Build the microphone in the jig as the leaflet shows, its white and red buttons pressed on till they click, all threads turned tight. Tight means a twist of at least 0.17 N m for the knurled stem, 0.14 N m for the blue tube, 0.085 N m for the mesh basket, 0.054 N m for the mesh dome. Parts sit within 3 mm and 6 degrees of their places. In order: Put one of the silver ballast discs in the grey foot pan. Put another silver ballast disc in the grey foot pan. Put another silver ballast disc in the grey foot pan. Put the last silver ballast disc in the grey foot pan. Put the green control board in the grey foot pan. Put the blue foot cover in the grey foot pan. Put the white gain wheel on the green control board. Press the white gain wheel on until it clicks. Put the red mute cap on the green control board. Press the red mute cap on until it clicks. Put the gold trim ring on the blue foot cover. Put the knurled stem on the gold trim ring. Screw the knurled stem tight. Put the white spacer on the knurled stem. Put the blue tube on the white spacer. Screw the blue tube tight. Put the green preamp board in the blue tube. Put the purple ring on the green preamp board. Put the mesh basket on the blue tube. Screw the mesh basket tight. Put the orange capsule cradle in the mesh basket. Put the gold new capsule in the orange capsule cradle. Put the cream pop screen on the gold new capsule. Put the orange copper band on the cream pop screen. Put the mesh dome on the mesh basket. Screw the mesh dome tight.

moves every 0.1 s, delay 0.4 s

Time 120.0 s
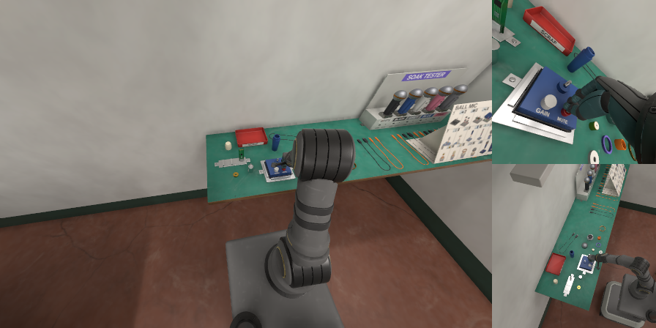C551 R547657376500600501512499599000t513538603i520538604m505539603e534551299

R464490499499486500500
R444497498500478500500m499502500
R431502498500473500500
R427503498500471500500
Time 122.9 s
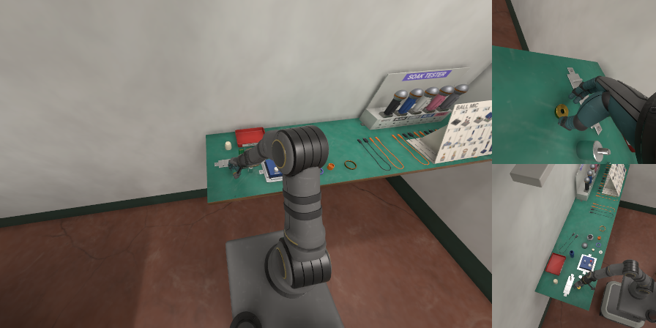C551 R487666373500600500437500577038t513514604i520564606m505565605e526558309

hold
hold
Rt500503500i500496500m500497500
Rt500506500i500494500m500495500
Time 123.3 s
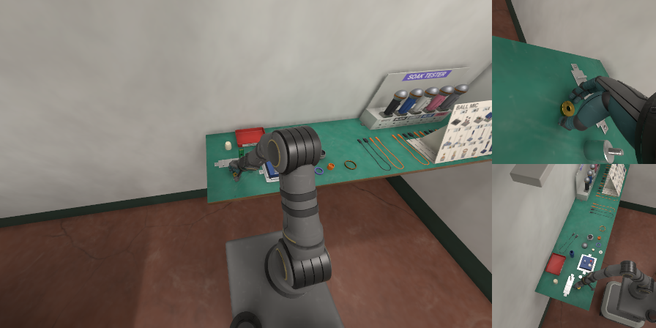C551 R487669373500600501437499577037t513514604i520564606m505565605e524560310

Rm500495500
Ri500493499m500495500
Rt500504500i500492499m500495500
Rm500495500
Rt500504500i500495500m500495500
Rt500499500i500501500m500495500
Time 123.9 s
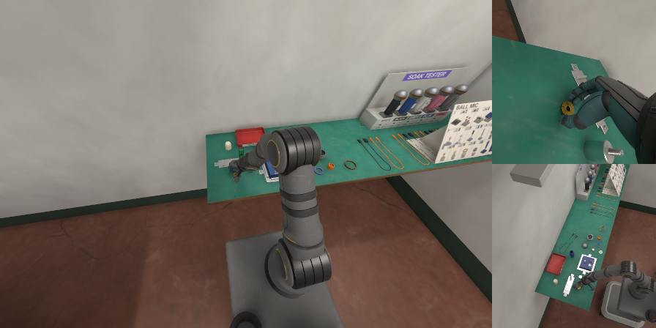C551 R487669373500600501437499577029t513519604i520561606m505560605e524560310

Rt500501500i500499500m500499500
Rt500506499i500497499m500498499
R501500500t500510498i499495499m500497498
R500496500
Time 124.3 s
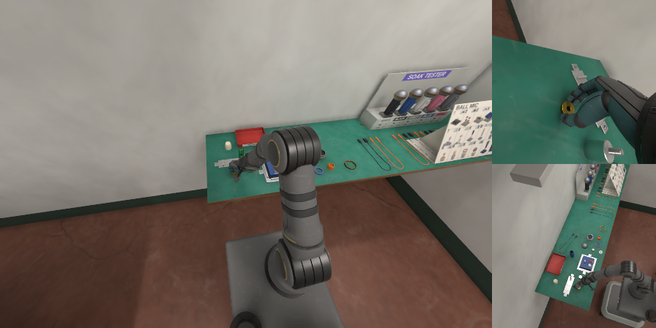C551 R487669373500600500437500577022t513520605i520555606m505555606e524560310

R500490500t501510498m500496499
R501484501i500495499m500496499
R501483500t501507499i500496499e513493493
R501488501t501506499m500497499e509495495
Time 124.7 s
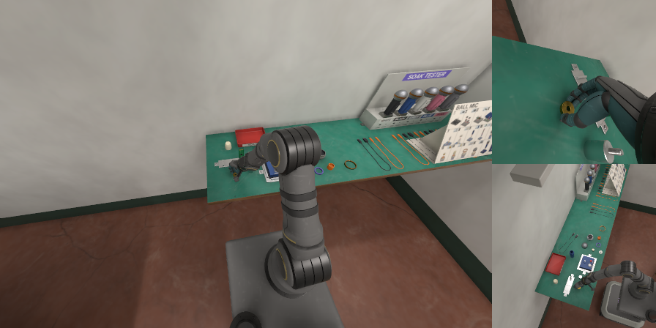C551 R487669373500600500437500577021t513521604i520555605m505554605e524560310

Re504498498
hold
hold
R501499500
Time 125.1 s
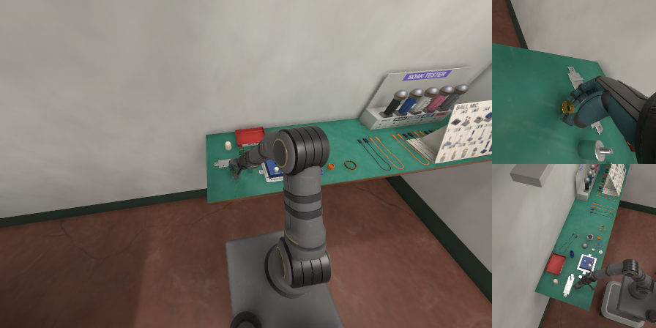C551 R487663373500600501437500577021t513521605i520555606m505554605e528557308

hold
hold
R506492501499502500500
R513484504499505500500
R526472507500510500500
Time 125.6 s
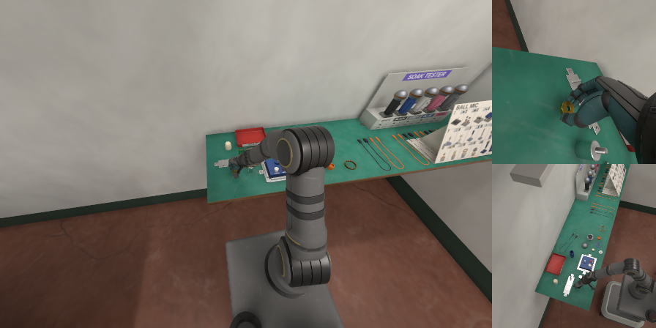C551 R487663373500600500437499577021t513521605i520555605m505554605e529557308

R538467510500515500500
R553471513500521500500
R564481516499526500500
R570489518499529500500t501508498
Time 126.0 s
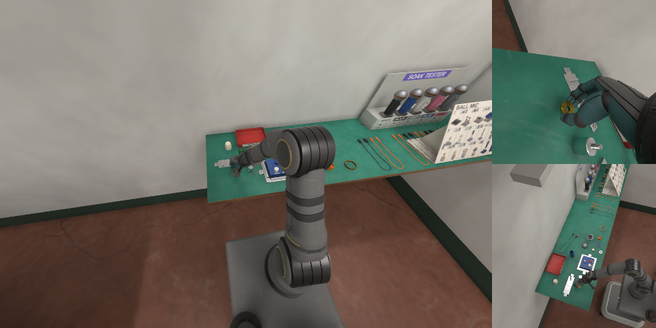C551 R490659374500600500440500580021t513521605i520555605m505554605e527554303

R571492519499529500500
R568493518500527500500t501509498i499495499m500496499
R561495515500524500500
R547496512500519500500
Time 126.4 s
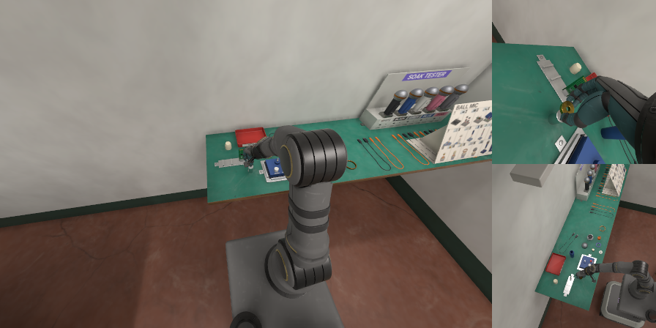C551 R510649379500600500464500593021t513521605i520555605m505554605e528551297

R532497508500513500500
R517498505500507500500
Rt501506499i499496499m500497499
hold
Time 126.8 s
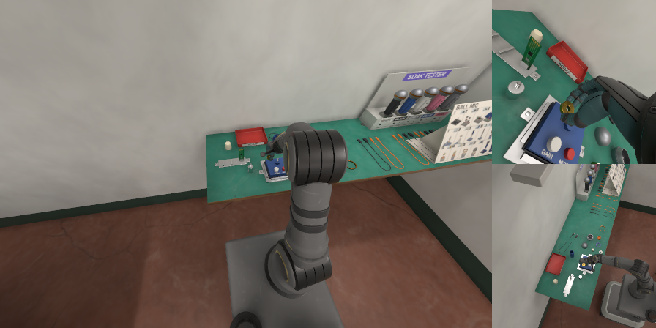C551 R534647385499600499497501600020t513521604i520555606m506554606e528552299

hold
hold
hold
hold
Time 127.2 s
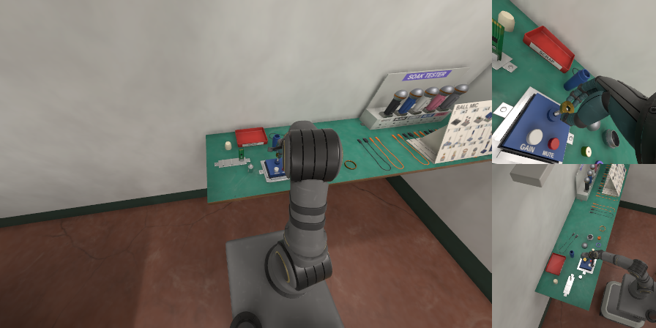C551 R541646387498600499506501600021t513521605i520555606m506554606e528552300

R501506500501500500500
R501512500502500500500
R501515500
R501512500
R500509500
